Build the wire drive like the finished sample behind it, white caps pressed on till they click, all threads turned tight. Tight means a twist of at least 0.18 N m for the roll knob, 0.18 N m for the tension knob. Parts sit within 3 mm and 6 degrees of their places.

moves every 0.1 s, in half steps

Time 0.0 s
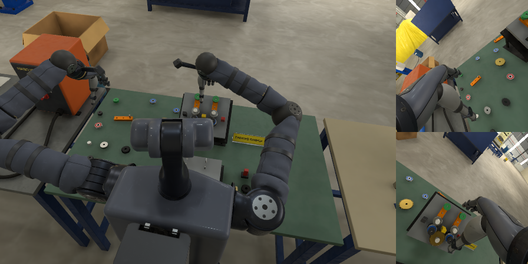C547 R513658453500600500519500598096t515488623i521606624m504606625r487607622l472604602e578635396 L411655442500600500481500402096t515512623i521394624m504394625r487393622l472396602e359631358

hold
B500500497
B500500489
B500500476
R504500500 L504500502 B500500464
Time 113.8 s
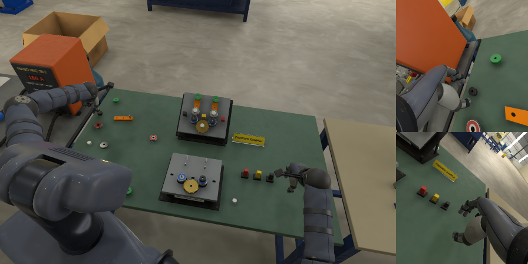C547 R595700372500600500521500598048t515515624i524578626m506578625r490540565l479539559e577673273 L376720489500600500559500419039t516480625i524427626m506427625r490460566l479461560e363640399

L512524505
L510528505
L506528504
L502524502
L500520500
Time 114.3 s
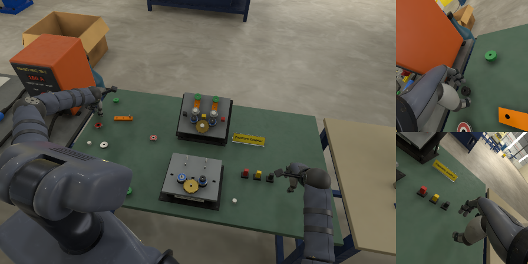C547 R595700372500600500521500598048t515515624i524578626m506578625r490540565l479539559e577673273 L378727490500600500559500419039t516480625i524427626m506427625r490460566l479461560e367643401

hold
hold
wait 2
Lt499495500i500506500m500504500
Lt499494500m500505500
Lt500494500i500506500m500505500
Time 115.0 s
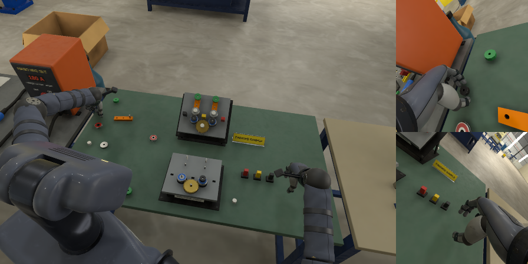C547 R595700372500600500521500598048t515515624i524578626m506578625r490540565l479539559e577673273 L378728490500600500559500419031t515476625i524431626m506430625r490460566l479461560e367644401

Lt500494500i500506500m500505500
Lt500494500i500506500m500505500
Lt500495500i500507500m500505500
Lt500500499i500502499m500505500
Lt500500499m500505500
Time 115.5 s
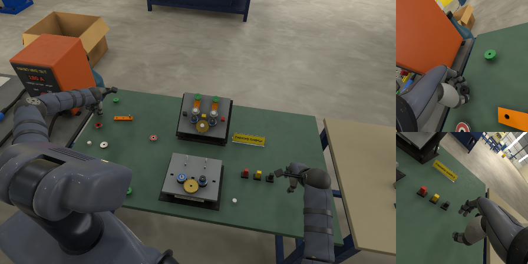C547 R595700372500600500521500598048t515515624i524578626m506578625r490540565l479539559e577673273 L378728490500600500559500419020t515472625i524437626m506437626r490460566l479461560e367644401

Lm500505500
Lt501491498i499505499m500501499r500500499l500500499
Lt501485497i499508499m500503498r500500497l501500498
Ll501500497
L502498498m500505498r500500497
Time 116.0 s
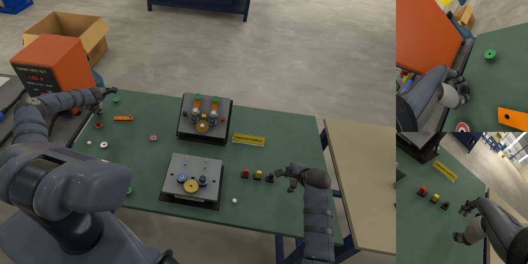C547 R595700372500600500521500598048t515515624i524578626m506578625r490540565l479539559e577673273 L378728490500600500559500419018t515471624i524438626m506438625r490460564l479461558e367644401

L509486489r500500497l501500497
L523474478i498508497r500500497
Re500500502 L541472461500502500500t502487496m499505497r500500497l500499498e481476489
L558476446498506500500i498508497r500500497l500500498
L574480435498510500500t502485496m500505498l500500498
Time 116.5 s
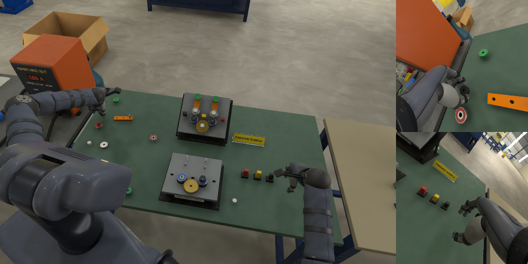C547 R595700372500600500521500598048t515515624i524578626m506578625r490540565l479539559e577673273 L387723482500600500557500418017t515471624i524438626m506439625r490460560l479461554e362640399

L579482428500510500500t502484495i499510497m500506498r500499498l500499498
L581482424500512500500t502483495
L583482422498512500500i498510497r500499499l500499499e494488494
L583482424498512500500m500507497r499499499l500499499e506486504
L585482424498512500500e515488509
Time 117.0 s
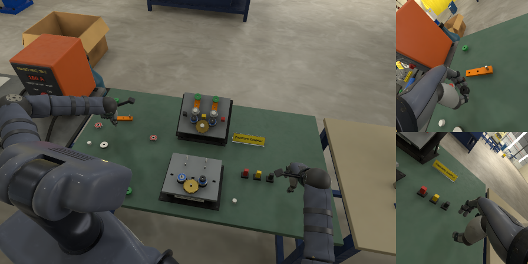C547 R595699372500600500521500598048t515515624i524578626m506578625r490540565l479539559e577673273 L406718464500600500549501413017t515470624i524438626m506439625r491459558l479460552e360637397

L583484424498512500500
L583482424498512500500r500499499l500499499
L583482424498510500500
L583482424500510500500e542488523
L583482424500512500500e548486525
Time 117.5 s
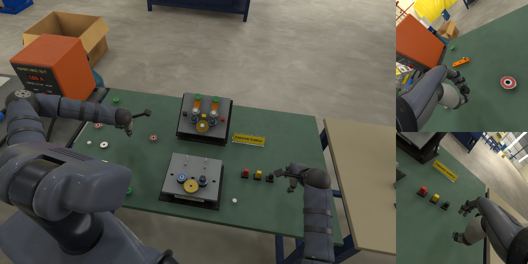C547 R595700372500600500521500598048t515515624i524578626m506578625r490540565l479539559e577673273 L430713441499600501539501408017t515470624i524438626m506439625r490458556l478458551e367635401

L583482424498512500500e556486526
L583482424498512498500e564488525
L583484424498512500500e574490527
L583482426498512500500e580490524
L583482424498512500500e588490520
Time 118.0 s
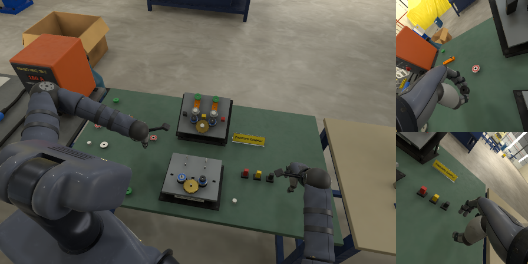C547 R595699372500600500521500598048t515515624i524578626m506578625r490540565l479539559e576672273 L452708421500600500529500404017t515470624i524438626m506439625r490458556l478458551e385632408

L583482424500512500500e593492515
L583480424500512500500e595494511
L581482424498510500500e601494505
L581484424498510500500e602496499
L581482426500512498500e602496491
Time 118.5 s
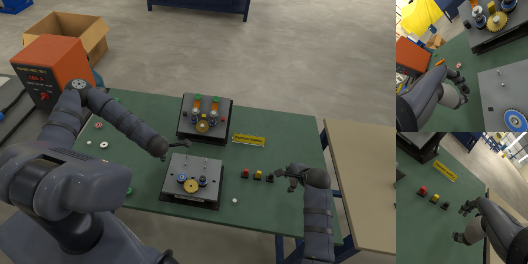C547 R595700372500600500521500598048t515515624i524578626m506578625r490540565l479539559e577673273 L472704403499600500520500402017t515470624i524438626m506439625r490458556l478458551e412630410

L577484428500512500500e597494485
L570486435498510500500
L558490446498506500500
L541502463500504498500
L524512476
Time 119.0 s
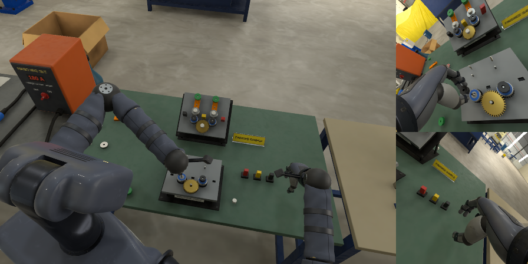C547 R595700372500600500521500598048t515515624i524578626m506578625r490540565l479539559e577673273 L491700386499600500511500401017t515470624i524438626m506439625r490458556l478458551e433630406

L509512489
hold
L500500500
hold
hold
L498500500502500498500
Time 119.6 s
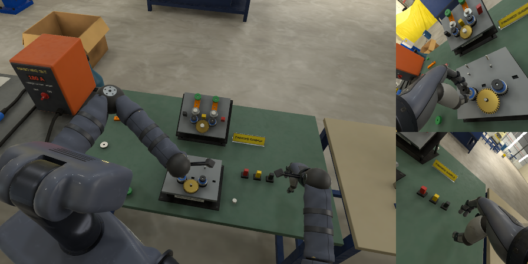C547 R595700372500600500521500598048t515515624i524578626m506578625r490540565l479539559e577673273 L493702384500600500511500401017t515470624i524438626m506439625r490458556l478458551e435631405

L496502498504500496500
L496504498
L498506500
L500508500
L500510500
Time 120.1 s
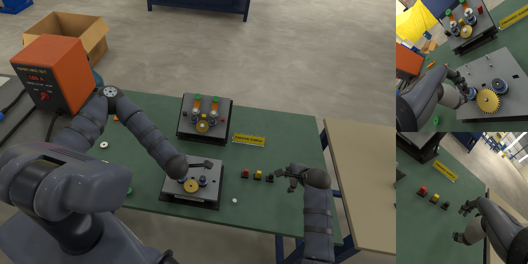C547 R595700372500600500521500598048t515515624i524578626m506578625r490540565l479539559e577673273 L492703384502600502511501401017t515470624i524438626m506439625r490458556l478458551e435632405

L500512500
L500512500
L500512500
L498508500
L500504500
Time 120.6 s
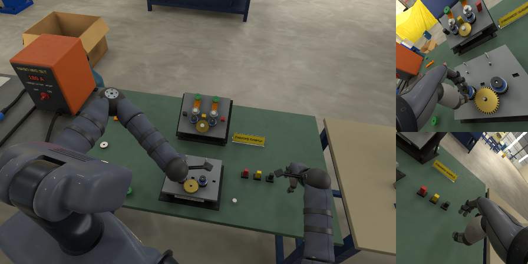C547 R595700372500600500521500598048t515515624i524578626m506578625r490540565l479539559e577673273 L492706384502600502511501401017t514470624i524438626m506439625r490458556l478458551e435634405

L500502500
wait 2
Lt501492498i499505499m500503499r500499500
Lt500499500i500500501m500501500r500500499
Lt500501500i500499500m500499500r500501500
Lt500502500i500497500m500497500r500501500
Lt500503500i500496499m500496500
Lt500508500i500491499m500491500r500501502l500501501
L500500500t501515500i500485499m500484500r500501503l501502505
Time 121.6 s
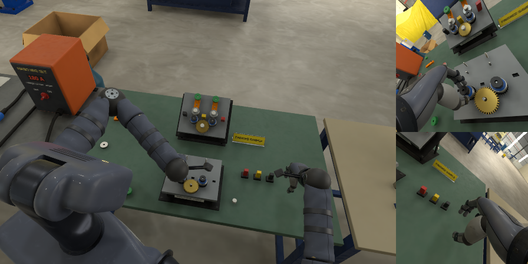C547 R595700372500600500521500598048t515515624i524578626m506578625r490540565l479539559e577673273 L492706384502600502511501401028t514475625i524432626m506433625r490459556l478458551e435634405

Lt501516500i500483500m500483500r500501507l500501504
Li500489500m500488500l501502504
Lt500505500l500501504
Lr500500502l501501504
Lr500500502l500500502
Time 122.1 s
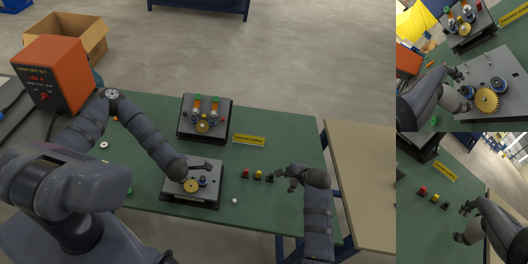C547 R595700372500600500521500598048t515515624i524578626m506578625r490540565l479539559e577673273 L492706384502600502511501401060t515491625i524416625m506416625r490460564l479461558e435634405

L491500515r500500502l500500502
L477500542498500504500l500500501e461486513
L472500556496500504500
L480500552
L499500544t500496500
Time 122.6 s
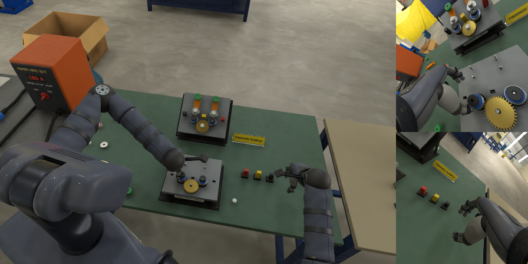C547 R595699372500600500521500598048t515515624i524578626m506578625r490540565l479539559e577673273 L488707393500600500511500401065t513496624i524416625m506416625r490460566l478461560e426632408

L523500538t502493500
L538500521t504492500
L544500493t507495500
L534500469t506500500
L511500457t504503500e531498490
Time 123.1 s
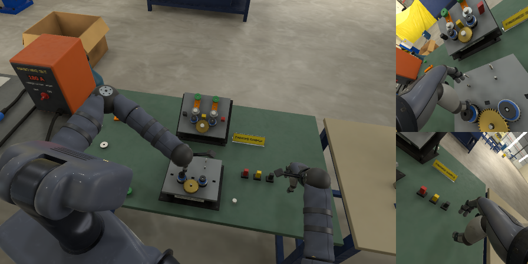C547 R595700372500600500521500598048t515515624i524578626m506578625r490540565l479539559e577673273 L495706396500600500511500401054t516485624i524416625m506416625r490460566l479461560e431633407

L487500459t502505500
L470500472t498506500
L463502491t496506500
L463502509t492505500
L470502526t491500500
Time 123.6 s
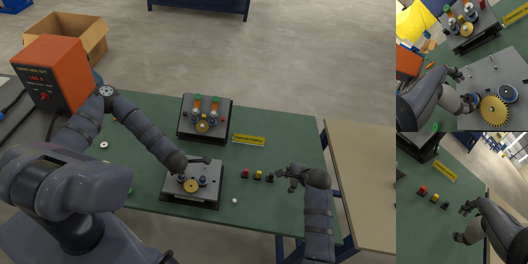C547 R595700372500600500521500598048t515515624i524578626m506578625r490540565l479539559e577673273 L490707390500600500511500401066t522497624i524416625m506416625r490460566l479461560e429633407

L485500539t490494500
L507500542t494491500
L532500534t499491501
L543500509t503492501e529496492
L541500479t506497501
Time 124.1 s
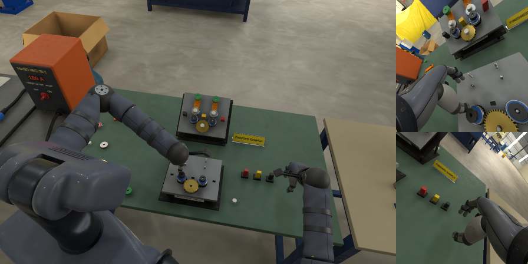C547 R594700373500600500521500598048t515515624i524578626m506578625r490540565l479539559e577673273 L492707398500600500511500401056t508487624i524416625m506416625r490460566l479461560e428632407

L523500462t507501501
L501502458t507507501
L479502463t503511500
L464502476t498513500
L460502497t494512499
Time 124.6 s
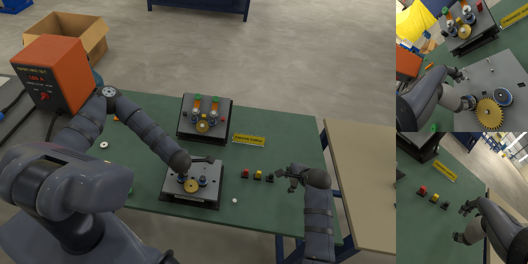C547 R595700372500600500521500598048t515515624i524578626m506578625r490540565l479539559e577673273 L494707390500600500511500401055t523486625i524416625m506416625r490460566l479461560e432633406

L461502517t491507499
L476500532t491500500
L497500542t492495500e478490506
L519500539t496492500
L540500521t501491500
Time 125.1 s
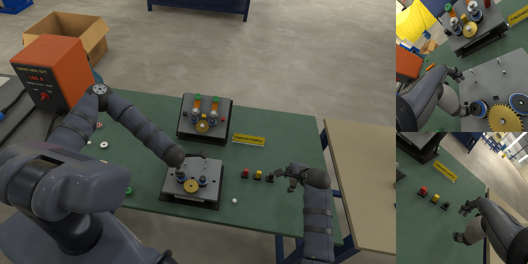C547 R594699372500600500521500598048t515515624i524578626m506578625r490540565l479539559e577673273 L489707397500600500511500401066t507497623i524416625m506416625r490460566l479461560e426632408

L544500495t505491501
L534500471t510496501
L513502459t510503501
L491502457t508510501
L474504468t503514501
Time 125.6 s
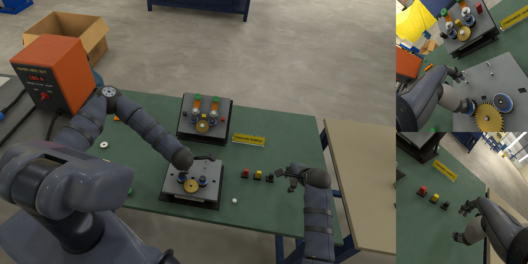C547 R595700372500600500521500598048t515515624i524578626m506578625r490540565l479539559e577673273 L495707392500600500511500401049t521480624i524416625m506416625r490460566l479461560e432633406

L461502485t497515501e482494505
L460502505t493511500
L468502524t492504500
L487502537t491498500
L509500543t493493500
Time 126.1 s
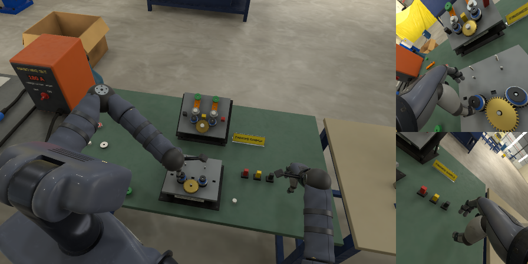C547 R595699372500600500521500598048t515515624i524578626m506578625r490540565l479539559e577673273 L488707392500600500511500401071t518502624i524416625m506416625r490460566l479461560e426633408

L529500534t497490500
L543500511t504489501
L543500485t509492501
L529500462t511498501e541500487
L504502450t510505501
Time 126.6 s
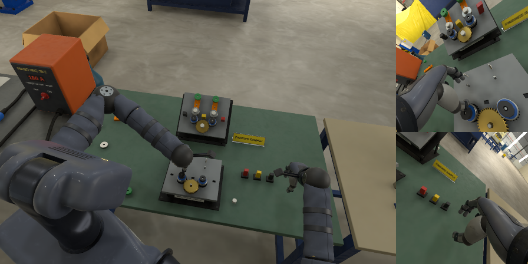C547 R595700373500600500521500598048t515515624i524578626m506578625r490540565l479539559e577673273 L495707395500600500511500401050t514481624i524416625m506416625r490460566l479461560e432633406

L480502449t505510501
L473502462t500511501
L481500483t496509500
L494500496t496503500
Lt497500500
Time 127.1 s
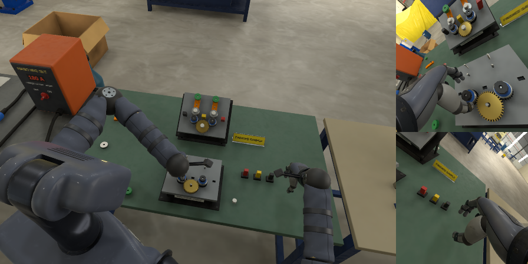C547 R595699372500600500521500598048t515515624i524578626m506578625r490540565l479539559e577673273 L492707387500600500511500401062t517493625i524416625m506416625r490460566l479461560e433634406

Lt498498500
hold
L496500502
L485500515
L474500528
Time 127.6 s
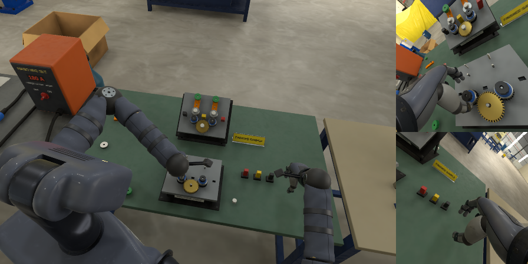C547 R595700372500600500521500598048t515515624i524578626m506578625r490540565l479539559e577673273 L491707388500600500511500401060t515491625i524416625m506416625r490460566l479461560e432634406

L476500534
L487500539
L507500542t500493500e486492503
L527500536t502492500e506490498
L541500513t505492500
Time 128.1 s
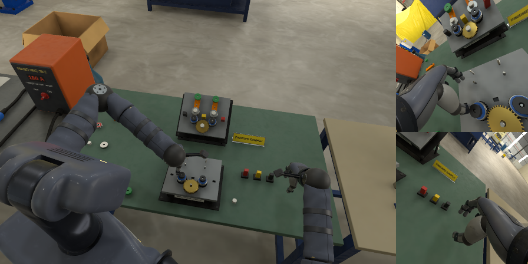C547 R594699372500600500521500598048t515515624i524578626m506578625r490540565l479539559e577673273 L489707397500600500511500401060t510491624i524416625m506416625r490460566l479461560e426632408

L543500487t507496500
L528500468t504500500
L505500460t502503500
L483500465t499505500
L472500478t497505500
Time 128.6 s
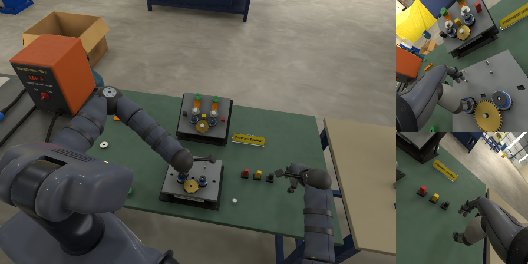C547 R595700372500600500521500598048t515515624i524578626m506578625r490540565l479539559e577673273 L495707391500600500511500401055t521486624i524416625m506416625r490460566l479461560e433633406

L465500492t494506501
L462500507t491504500
L470500524t490499500
L483500537t492495500
L505500542t495492500e486490503
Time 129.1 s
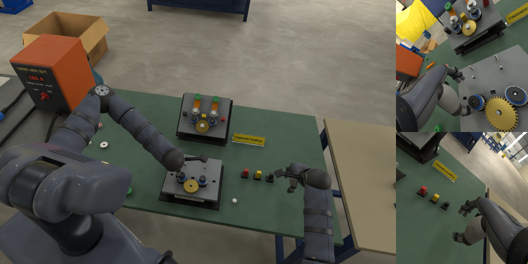C547 R595699372500600500521500598048t515515624i524578626m506578625r490540565l479539559e577673273 L488707392500600500511500401067t513498624i524416625m506416625r490460566l479461560e426633408

L525500536t499492500
L539500513t502494500
L541500487t504497501
L530500466t505501501
L513500451t506507501
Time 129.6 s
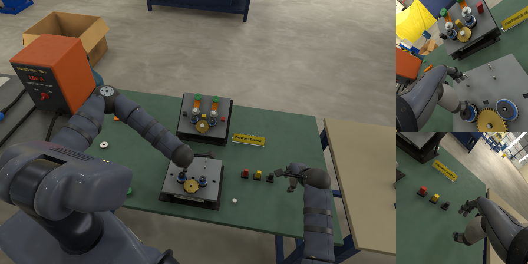C547 R595700372500600500521500598048t515515624i524578626m506578625r490540565l479539559e577673273 L496707395500600500511500401052t513483624i524416625m506416625r490460566l479461560e432633406

L488500441t503509500
L473498438t500508499e518500493
L479498459
Lt499500500
hold
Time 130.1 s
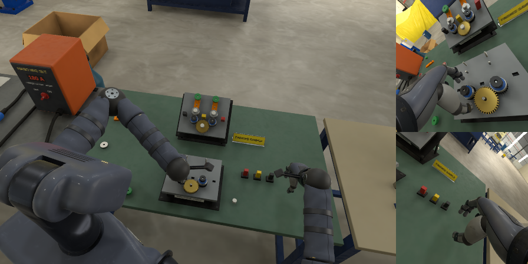C547 R595699372500600500521500598048t515515624i524578626m506578625r490540565l479539559e577673273 L492707384500600500511500401061t516492624i524416625m506416625r490460566l479461560e436634405

hold
L500500500500458500500t499495500i500504500m500504500
L498500498500424500500t500493500i500507500m500508500e539518485
L500500498500442502500t500495500i499503500m500502500
L502500500500478502500t500498500i500503500m500502500
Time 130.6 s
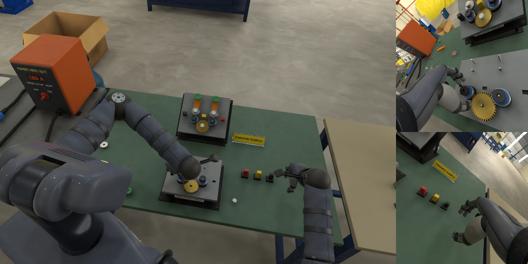C547 R595700372500600500521500598048t515515624i524578626m506578625r490540565l479539559e577673273 L493707384500600500545500411049t515486624i524421625m506421625r490460566l479461560e441636403

L498500500t500496500i500505500m500505500
Lm500505500
Lt500496500i500504500m500504500
Lm500501500
Lt500498500i500503500m500503500
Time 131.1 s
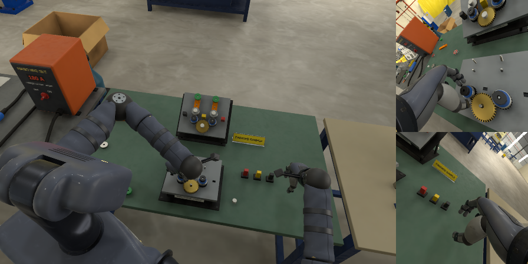C547 R595700372500600500521500598048t515515624i524578626m506578625r490540565l479539559e577673273 L492707384499600500546500411040t515481624i524426625m506426625r490460566l479461560e441636403

Lt500496500i500505500m500505500
Lt500495500i500505500
Lt500495500i500505500m500505500
Lt500495500i500505500m500505500
Lt500496500i500505500m500505500
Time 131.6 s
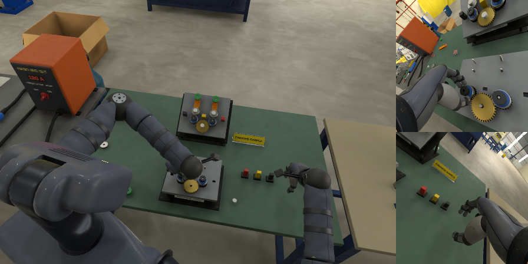C547 R595700372500600500521500598048t515515624i524578626m506578625r490540565l479539559e577673273 L492707384499600500546500411027t515475625i524434625m506433625r490460566l479461560e441636403

Lt500495500i500505500m500505500
L500500500t500495500i500505500m500505500
Lt499500500i500506500m500505500
Lt500496499i499503499m500501499
Lt501483495i498508497m500506497r500499499l500500498
Lt503471490i498512495m499511495r500500497l501500497
